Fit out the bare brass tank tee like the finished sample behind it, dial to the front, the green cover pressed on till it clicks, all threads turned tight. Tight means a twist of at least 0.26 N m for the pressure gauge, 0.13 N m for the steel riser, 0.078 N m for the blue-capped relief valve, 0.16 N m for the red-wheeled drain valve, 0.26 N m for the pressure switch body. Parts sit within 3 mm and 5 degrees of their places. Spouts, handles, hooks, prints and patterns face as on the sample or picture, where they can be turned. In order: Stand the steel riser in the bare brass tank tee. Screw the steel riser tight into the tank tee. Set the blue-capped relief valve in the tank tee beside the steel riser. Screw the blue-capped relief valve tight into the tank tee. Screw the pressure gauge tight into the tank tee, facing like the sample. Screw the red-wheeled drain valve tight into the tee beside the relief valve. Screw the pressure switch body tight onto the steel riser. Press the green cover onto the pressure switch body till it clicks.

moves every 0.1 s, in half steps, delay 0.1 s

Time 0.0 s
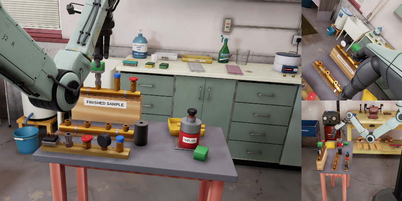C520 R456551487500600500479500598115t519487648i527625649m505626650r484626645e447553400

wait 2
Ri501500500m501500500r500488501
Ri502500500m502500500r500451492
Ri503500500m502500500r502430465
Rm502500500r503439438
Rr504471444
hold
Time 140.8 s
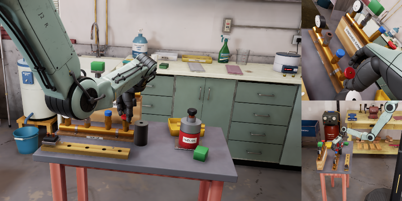C520 R482609496500600500458500591049t520522649i530589650m508590650r487549580e459555395

hold
hold
R498498500
hold
hold
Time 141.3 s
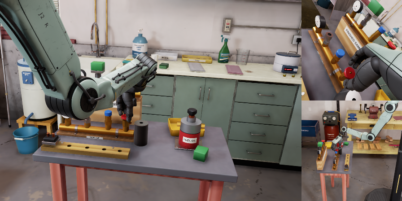C520 R482608496500600500458500591049t520522649i530589650m508590650r487549580e459555395

hold
R503504512500510500500
R502506524500518500500
R493504517500512500500
R484500505
R478500504t500506499
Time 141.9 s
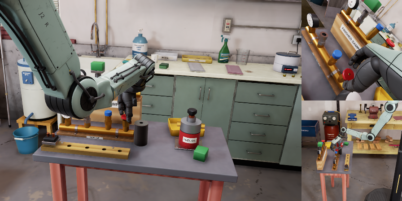C520 R482609499500600500466500594054t519517649i530589650m508590650r487549580e458555396

R474500504t501508499
R476500508t501510499
R481500509t501512499
R480500497t500513499
R483498485t498513499
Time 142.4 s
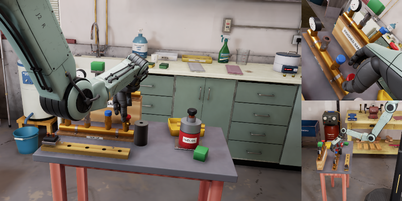C520 R476609499500600500466500594052t521518649i530589650m508590650r487549580e455556394

R505498480500496500500t498509499
R527500480500490500500t499500500
R537498491500488500500t500495501
R536494503500490502500t500493501
R523496506500494502500
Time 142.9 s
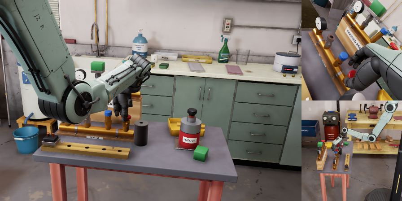C520 R480609496500600500460500592045t519526649i530589650m508590650r487549580e458556394

hold
hold
hold
R500498500
hold
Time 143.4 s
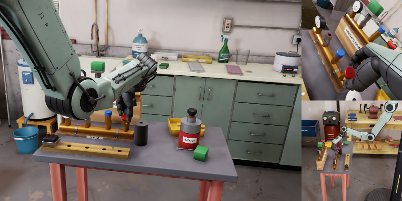C520 R482608496499600500458499591048t520522649i530589650m508590650r487549580e459555395

hold
R500500502
hold
R500500500
hold
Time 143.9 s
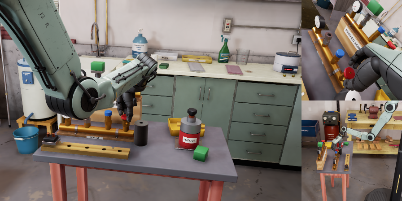C520 R482608496499600500458500591048t520522649i530589650m508590650r487549580e459555395

hold
R500502500t500505500i501497500m500497500
R500504500t500506500i501495500m500495500
Rt500506500
Rt499500500i500495500m500495500
Ri500495500m500495500
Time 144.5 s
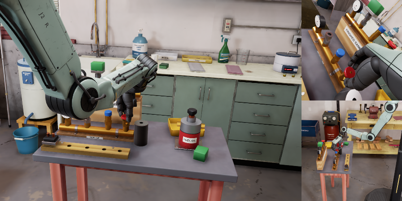C520 R483609496499600500458500591039t520526649i531584650m508584650r487549580e459555395

Ri500495500m500495500
R500500500500508500500i500499500m500499500
R500500500500520500500t501516497i499494499m500495498r500500498
R500500498500534498500t503532491i498487496m500489495r500500496
R500500498500546498500t505542485i497481494m499483493
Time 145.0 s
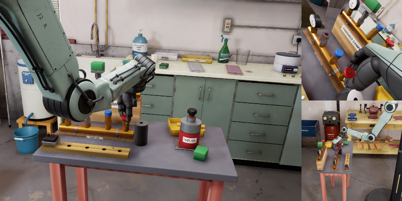C520 R483609496500600500477500597034t519528648i531581650m508581649r487549577e457557392

R500500500500554500500m499483493r500500496
R500498502500558500500t505540486i497479494m499481493r500500497
R502498502500558498500r500500497
R502498502500558498500t507540486r500500497
R502500502500558500500
